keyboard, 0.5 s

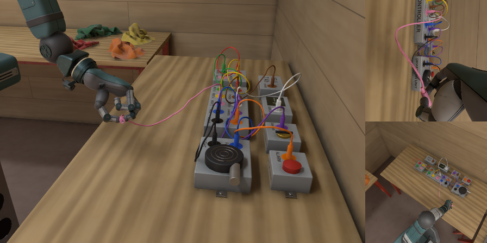R -138 362 687, 25 72 -64, 95 -4 32, 1, tips 18 35 106, 18 58 107, 6 45 64. Base. Camera 481, 0 46 89, 100 0 0

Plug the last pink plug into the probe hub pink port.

> d68 r25 w119 i11 q7 l4 x1 thumb 1 3 -2 index 1 -3 -2
